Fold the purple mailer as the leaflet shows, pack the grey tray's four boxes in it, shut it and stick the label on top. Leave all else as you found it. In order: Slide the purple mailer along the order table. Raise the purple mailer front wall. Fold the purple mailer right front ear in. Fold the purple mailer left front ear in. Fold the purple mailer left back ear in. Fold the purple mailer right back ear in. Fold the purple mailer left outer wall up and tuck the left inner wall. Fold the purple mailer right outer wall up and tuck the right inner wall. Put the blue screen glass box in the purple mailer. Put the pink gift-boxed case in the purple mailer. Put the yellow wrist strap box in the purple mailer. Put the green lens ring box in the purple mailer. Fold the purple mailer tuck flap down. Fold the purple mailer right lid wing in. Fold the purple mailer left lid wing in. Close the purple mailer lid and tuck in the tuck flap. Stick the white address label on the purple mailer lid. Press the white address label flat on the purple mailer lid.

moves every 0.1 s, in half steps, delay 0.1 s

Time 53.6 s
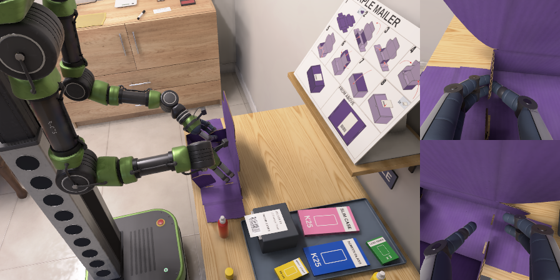C543 R494718439543588522548498412045t500469646i512530647m488532647e394661395 L485727496572568510514500401000t500507645i512493645m488493647e362659503

Rt500524492i500481495m500482496
Rt500527489i500479493m500478494
R499498496t500490502i500507501m500504501 L496510501
R502494489503498500500t500481506m500511503 L493518500499500506500
R514492472506492501500 L490524500499500508500
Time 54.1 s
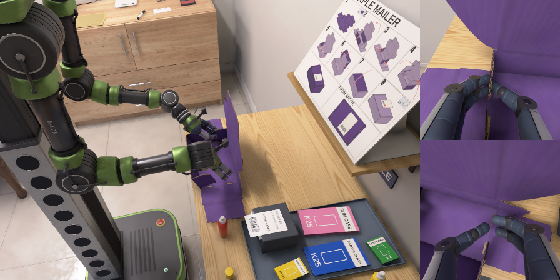C543 R494717438542588522549499413026t500479643i512521645m488523645e394661395 L485727496572569510514500401000t500507645i512494645m488493647e362659503

R541492438515482504500 L492524499499500508500
R568504417522468506500t500497501
R580530434526456511500
R572550469522448513500
R548552512515450514500 Lt500475485i500518491m500523488
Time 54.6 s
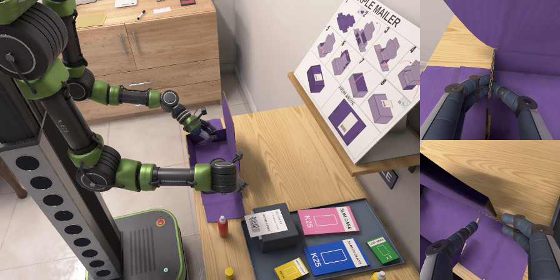C543 R506721426530585544568514428041t500470646i512528646m488528646e417660395 L485728496571570510514500401000t500507644i512493645m488493647e362659503

R525540531508460511500
R506522528502476506500
R499508516
hold
hold
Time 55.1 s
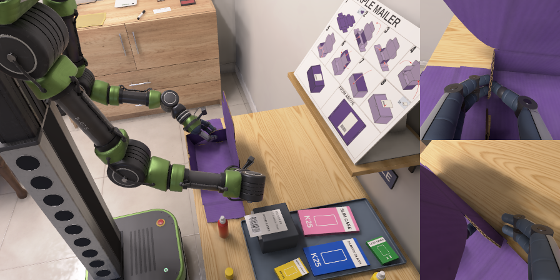C543 R509726431517584552579520442041t500470646i512528646m488528646e431657395 L485728496571570510514500401000t500507644i512493645m488493647e362659504

hold
R477502492512500496500
R455502486520500490500t500501500
R438502493518512487500
R436500507505528486500
